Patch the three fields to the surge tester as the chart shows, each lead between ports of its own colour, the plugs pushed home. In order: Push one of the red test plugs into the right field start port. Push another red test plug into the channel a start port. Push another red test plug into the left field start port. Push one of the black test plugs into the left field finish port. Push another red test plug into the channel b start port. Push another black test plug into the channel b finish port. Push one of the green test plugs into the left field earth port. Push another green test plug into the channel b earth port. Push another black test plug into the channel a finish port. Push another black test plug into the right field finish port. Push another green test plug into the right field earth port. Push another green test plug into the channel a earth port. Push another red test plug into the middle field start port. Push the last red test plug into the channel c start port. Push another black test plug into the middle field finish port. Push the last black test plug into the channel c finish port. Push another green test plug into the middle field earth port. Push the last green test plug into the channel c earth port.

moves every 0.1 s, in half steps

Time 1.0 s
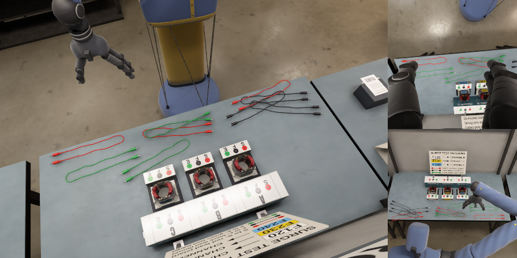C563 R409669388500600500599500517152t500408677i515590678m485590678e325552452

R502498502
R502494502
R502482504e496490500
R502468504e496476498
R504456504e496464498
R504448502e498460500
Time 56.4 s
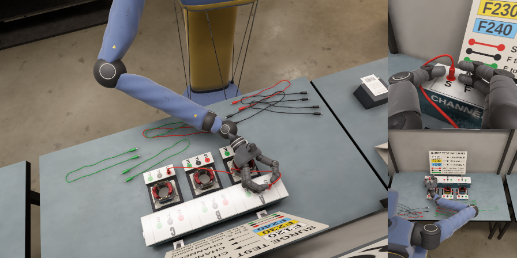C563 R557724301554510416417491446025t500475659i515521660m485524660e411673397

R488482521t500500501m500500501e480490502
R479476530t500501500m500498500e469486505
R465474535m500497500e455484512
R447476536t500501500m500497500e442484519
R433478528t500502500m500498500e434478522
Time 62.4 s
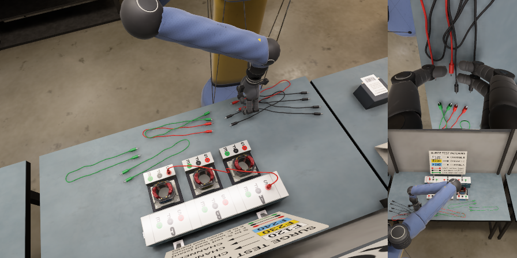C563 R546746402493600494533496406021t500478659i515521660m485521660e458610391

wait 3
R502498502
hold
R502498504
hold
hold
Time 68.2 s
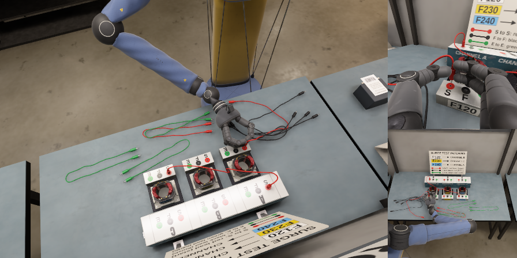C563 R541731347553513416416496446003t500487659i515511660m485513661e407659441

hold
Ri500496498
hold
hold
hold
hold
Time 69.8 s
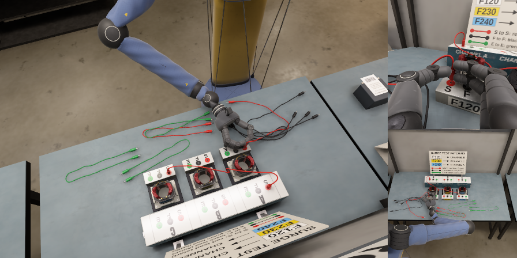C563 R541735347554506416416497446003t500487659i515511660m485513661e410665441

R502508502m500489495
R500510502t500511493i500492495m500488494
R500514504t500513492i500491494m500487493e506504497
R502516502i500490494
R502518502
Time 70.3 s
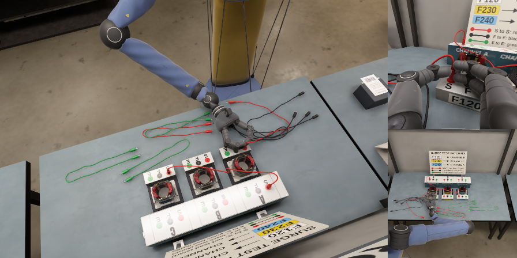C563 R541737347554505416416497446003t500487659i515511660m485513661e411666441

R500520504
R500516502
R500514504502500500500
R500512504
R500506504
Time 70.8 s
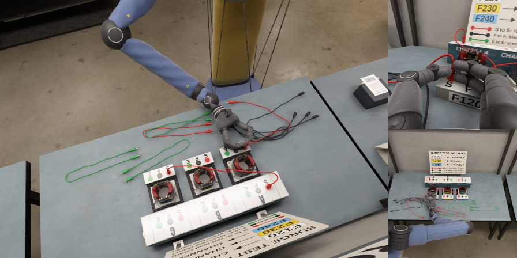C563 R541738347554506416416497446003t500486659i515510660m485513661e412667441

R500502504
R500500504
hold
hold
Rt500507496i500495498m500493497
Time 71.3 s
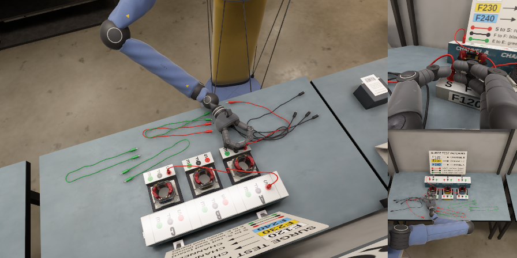C563 R541738347554506416416497446003t500486659i515510660m485513661e411667441

Rt500500499i500499500m500499500
Rt500498500i500502500m500502500
Rt500497500i500503500m500503500
R502502502t500496500i500505500m500505500
Rt500492500i500509500m500509500
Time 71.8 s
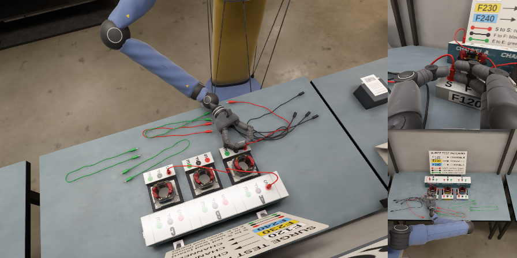C563 R541738347554506416416497446009t500483659i515514660m485514661e411667441

Rt500494500m500510500
Rm500510500
Rm500508500
hold
R498498506
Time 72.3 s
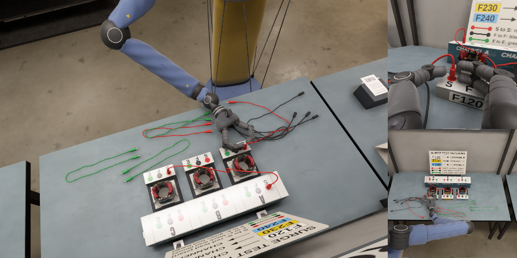C563 R541738347554506416416497446022t500477659i515520660m485522659e411667441

R493492511
R486486521
R481482533m500500501e479484514
R481476537495496512500m500497500
R486466529485490531500m500496500
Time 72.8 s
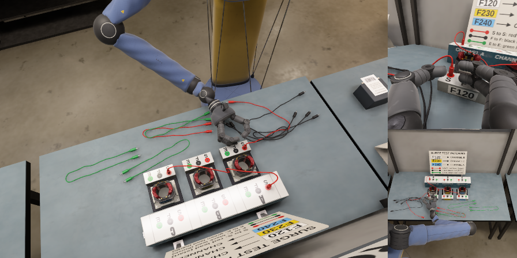C563 R537734354555508417417490445022t500477659i515520660m485524660e406663444

R486458523473482554500m500496500e455430506
R484456525466474575500e449408506
R482460527459468587500e449404512
R484466529455464589500e453408516
R488472527453460586500e460418517
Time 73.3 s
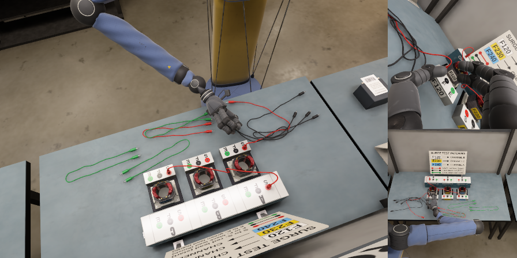C563 R532725360564523427466423446021t500477659i515521660m485521660e394641447

R492478525453458584500e467424515
R492486523451456582500e473430512
R494492522451452580500e479438508
R496498520451448578500e486446505
R498500520452446576500e490450501
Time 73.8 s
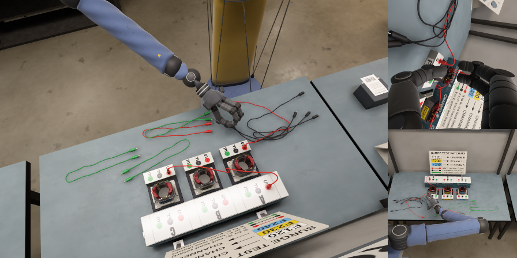C563 R530724366569542441547412492021t500477659i515521660m485520660e388625449

R501500518450442574500e497450492
R503500518450438572500e501454488
R505502516452436568500e505458482
R505502514452434566500e505476488
R507504513453432564500e510478481
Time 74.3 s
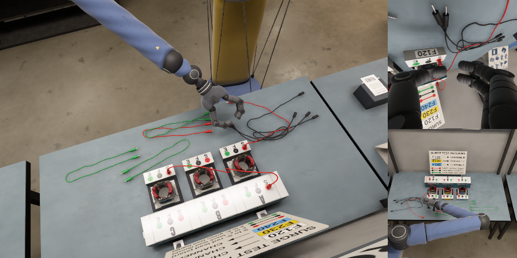C563 R530725371566561456572468562021t500477659i515521660m485520660e388615446

R505506512455428562500
R507508511457426561500
R509508509459424559500
R509510509463420557500e539474447
R509510507465418555500
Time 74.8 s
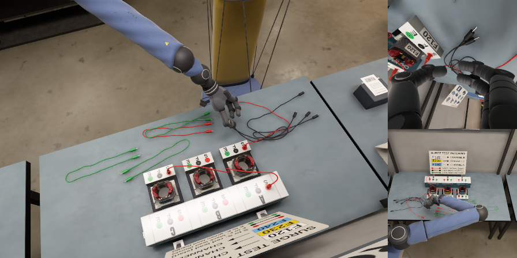C563 R532729373554579471512527596021t500477659i515521660m485520660e395607436

R509510507467416555500
R511512507469416554500
R512514505474414552500e572476426
R510514505478412550500
R510516505482410551500
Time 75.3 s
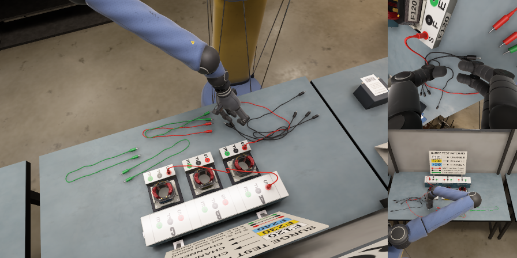C563 R533733375534592483434537566021t500477659i515521660m485520660e413600417

R510518505484410551500e603480420
R512516501488410549500e609486425
R512520505494410548500e625478424
R510524503498412548500e622494432
R508526501502416546500e619512440
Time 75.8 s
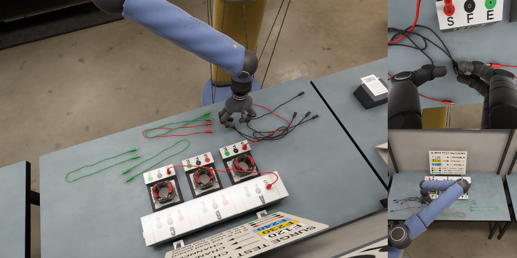C563 R534739376503599489401502487021t500477659i515521660m485520660e441594398

R508528503505432539500e608510451
R508522501506452529500
R504514502505472516500
R502502502501490508500
hold
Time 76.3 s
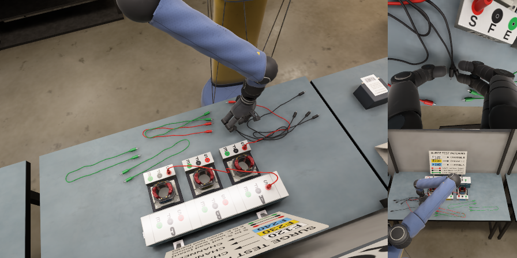C563 R535744376485598491415483450021t500477659i515521660m485520660e460595390

hold
R504498502500500500500
R492502495
R473510482498498500500e461530513
R468516479e451546516
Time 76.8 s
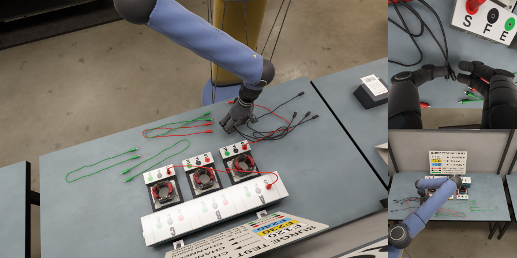C563 R531746373485598491416482449021t500477659i515521660m485520660e457598391

R479518490
R496514498500500500500
R504508502
R501502510
R490500521
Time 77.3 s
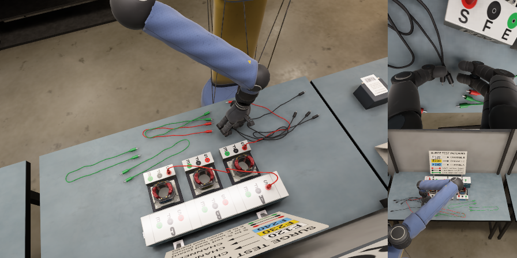C563 R529749372485598491416483449020t500478659i515521660m485520660e454602392

R481500535
R472500546
R470500552
R472500552
R478500544
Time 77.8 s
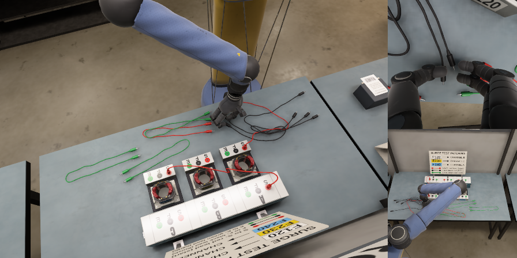C563 R522749384486599490415483449020t500478658i515521660m485520660e446603396

R483500535
R490494521
R497482510
R500468504500498500500
R502454504498498496500e479470510
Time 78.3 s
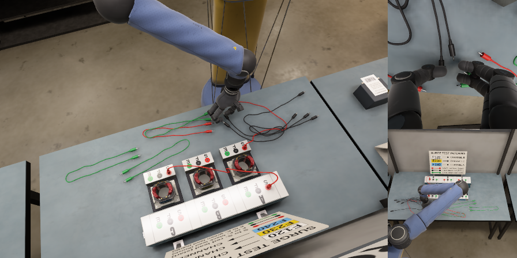C563 R520746388486599490416483449021t500478659i515521660m485520660e442601398

R509462513505494490500e464478519
R520486528517486483500
R520508528521486484500
R511522513515494493500
R506522504
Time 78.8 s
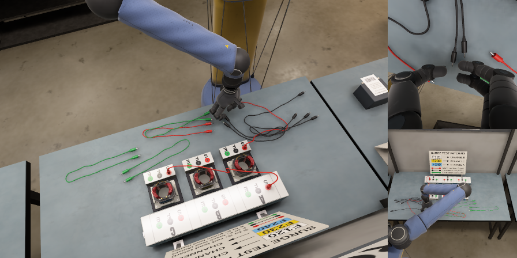C563 R523745392496600501419497441021t500478659i515521660m485520660e436601401

R504510502502500500500
hold
hold
hold
R504470498496500500500
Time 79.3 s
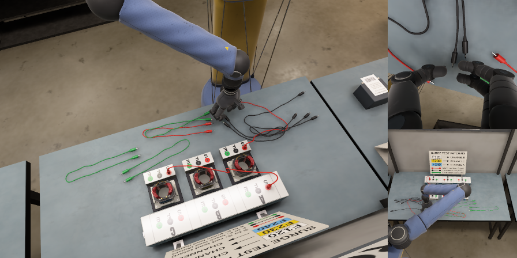C563 R523745393496600501419498441021t500478659i515521660m485520660e436602401

R511450491492500499500
R529464470485506509500
R542496453480512518500e601492448
R535520463487510517500
R515532485495506510500
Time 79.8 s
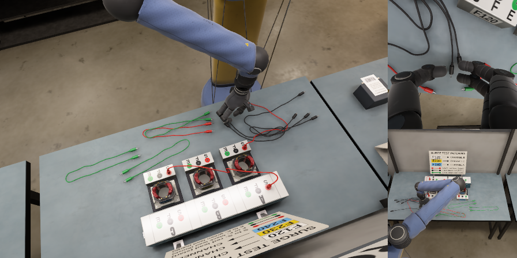C563 R530742384487599491417484447021t500478659i515521660m485520660e449598394

R500524502
R498504504498502502500
hold
hold
hold
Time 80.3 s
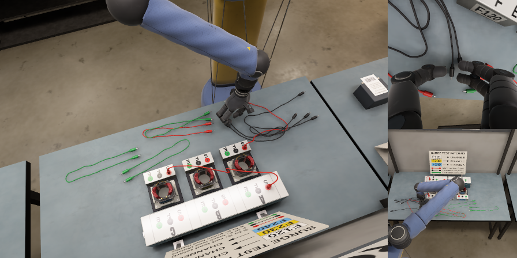C563 R529744384485598490416482449021t500478659i515521660m485520660e452600393

hold
R498470498502492496500
R495448494505482492500
R490468481515468489500e450472524
R485504467529454486500e464482517
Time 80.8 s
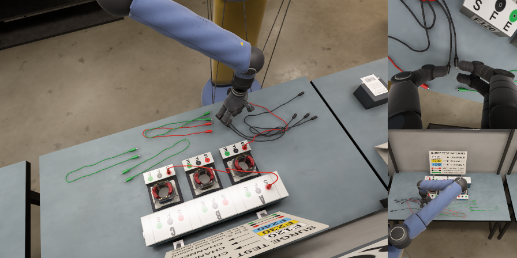C563 R528739381492600496426492433021t500478659i515521660m485520660e445595396

R487524467529460488500
R496534482518478496500
R502534498
hold
hold
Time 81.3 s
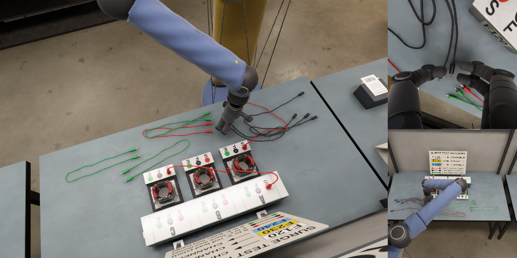C563 R527746377495600508437503423021t500478659i515521660m485520660e445597396

R500496504
hold
R502506500502500500500t500501499m500499500
R500518500t500503498i500498499m500497499
R500524502t500501500i500499500m500499500
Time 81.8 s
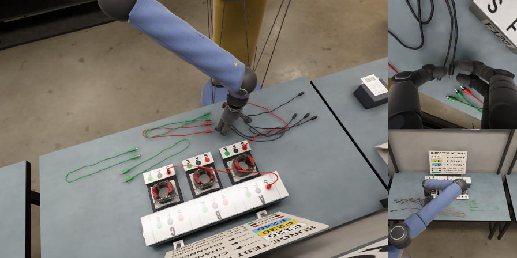C563 R526748377495600508437504423018t500479658i515520660m485519660e446598396

R500520504500502500500t500503499i500497499m500497499
R502514504t500501501i500498501m500499501
R502510504t500502499i500499499m500498499
R502506502t500499500i500501500m500500501
Rt500499501i500500501
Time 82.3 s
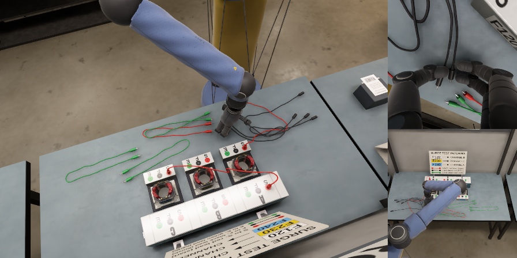C563 R526752378496600509436504423014t500481657i515518659m485518660e446601396

Ri500500501m500501500
Rt500502502i500497501m500496500
Rt500504501i500495500m500495499
Ri500495500m500495500
Rt500504500i500495500m500495500
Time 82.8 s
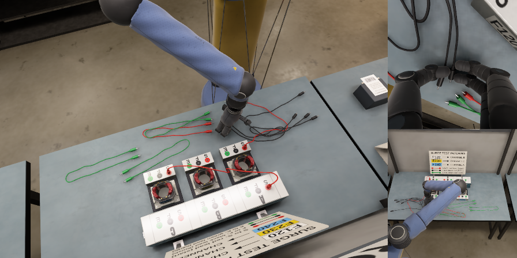C563 R526752378496600509436504423007t500484658i515514660m485513660e446601396

Ri500495500m500495500
Rt500498500i500495500m500501500
Rt500500499i500499499m500498499
Rt500503498i500498498m500496498
Rt500504499
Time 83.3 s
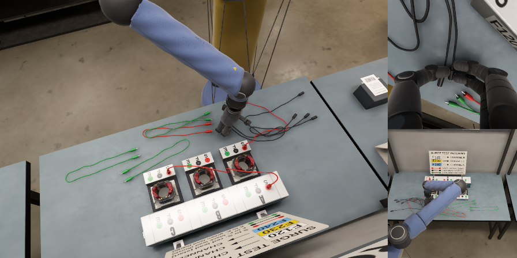C563 R526752378496600509436504423005t500484658i515511660m485512660e446601396

R502492504i500498499
R502484502m500497499
R502474502
R502466502t500504498i500497499m500496498
R502458502
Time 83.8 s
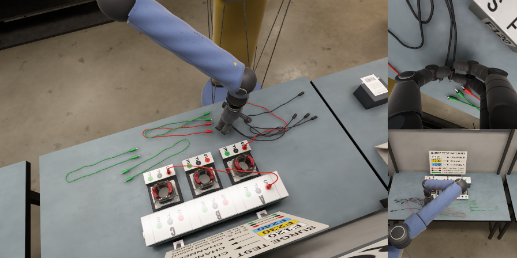C563 R526746378496600508436504423005t500485658i515511660m485512660e445599396

R502458502
R502474502t500505498i500496498m500495498
R502490502
Rt500506497i500495498m500494497
hold
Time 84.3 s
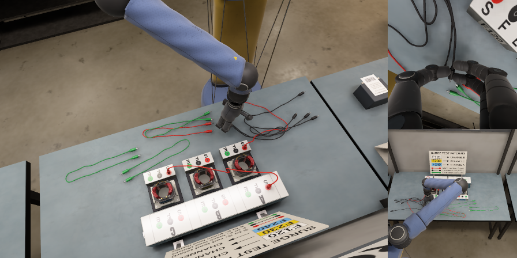C563 R526742378496600508436504423004t500485659i515511660m485512661e444596397

R502496502500502500500t500508496i500494497m500493496
R500490502497522494500m500492496e475502514
R500482500495544488500
R498476500496568480500t500509495i500493496m500491496
R496474498498586474500m500491495
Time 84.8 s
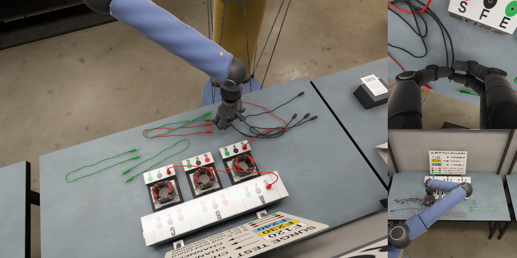C563 R526739377506600506416508446004t500485659i515510660m485512661e433597403

R496476496500594470500e390536573
R499476492505596468500e399536576
R501476492509594467500e403536580
R501478492513594465500e409538583
R499482490517592463500e419544582
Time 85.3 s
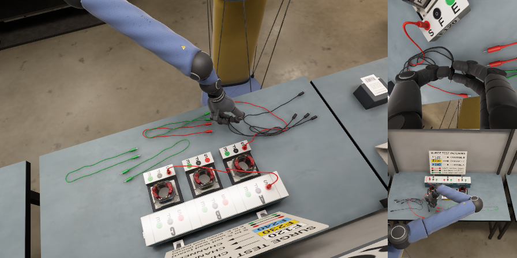C563 R526733374536593492415536538003t500485659i515510660m485512661e408606422

R497484490521590462500e429542578
R499486490523590460500e438540575
R499486488528590458500e446534570
R499488486532586456500e455530562
R501488486534584455500
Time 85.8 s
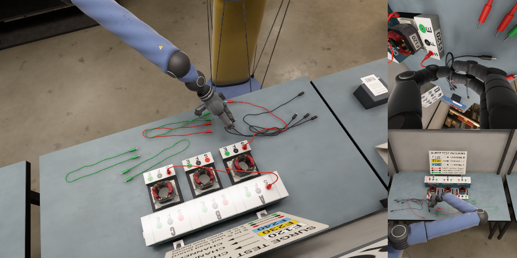C563 R526730370554581478479538590003t500485659i515510660m485512661e393614439

R501490486536582453500
R499490484538580451500
R499490484540578449500
R501490482542576447500e481522535
R503490482545572446500
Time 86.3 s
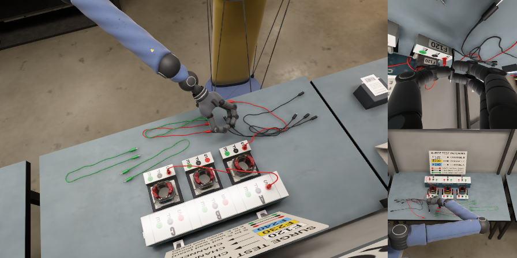C563 R526727364565565460562487578003t500485659i515510660m485512661e387622450

R504490480545570442500
R504490480545568440500
R504490480547566438500
R506492480547562436500
R506492480548558434500e503532508
